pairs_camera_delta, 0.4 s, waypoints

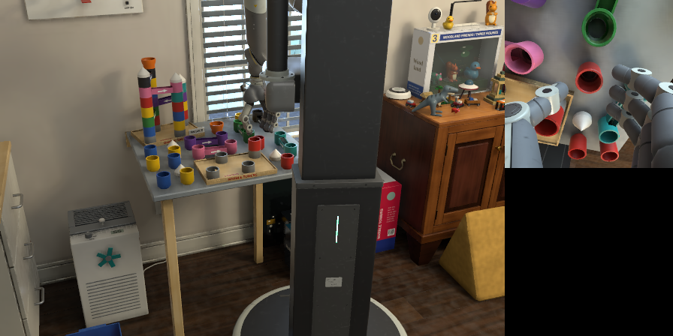R 23 -158 2027, 1 91 42, 82 -25 52, 57, tips 0 -41 176, 30 39 178, 0 39 178, -30 39 178. Base. Camera 1526, -1 -91 -42

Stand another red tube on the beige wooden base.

position x=+1 y=+26 z=+11 rotation rx=+0.6 ry=-0.2 rz=-0.2 grip=+1 thumb thumb_x=+0 thumb_y=+1 thumb_z=+0 index index_x=+0 index_y=+0 index_z=+0 middle middle_x=+0 middle_y=+0 middle_z=+0 ring ring_x=+0 ring_y=+0 ring_z=+0 | base forward=+0 left=+0 turn_left=+0.0
